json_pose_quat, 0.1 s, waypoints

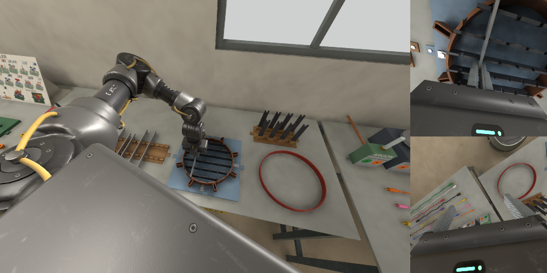R 418 -477 460, 0 0 -100, 0 100 0, 110. L 407 258 50, 0 0 -100, 32 -95 0, 5. Base. Head 30 53. Camera 115 36 692, 52 30 -80, 50 -87 0
{"right": {"position": [0.418, -0.477, 0.460], "rotation": [0.000, 0.000, -1.000, 0.000], "gripper": 0.110}, "left": {"position": [0.407, 0.258, 0.050], "rotation": [0.002, 0.987, 0.164, -0.001], "gripper": 0.005}, "base": [0.000, 0.000, 0.000], "head": [0.524, 0.925]}

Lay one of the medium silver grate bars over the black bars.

{"right": {"position": [0.418, -0.476, 0.461]}, "left": {"position": [0.405, 0.262, 0.049], "rotation": [-0.002, 0.987, 0.160, 0.001], "gripper": 0.000}, "base": [0.000, 0.000, 0.001], "head": [0.517, 0.923]}
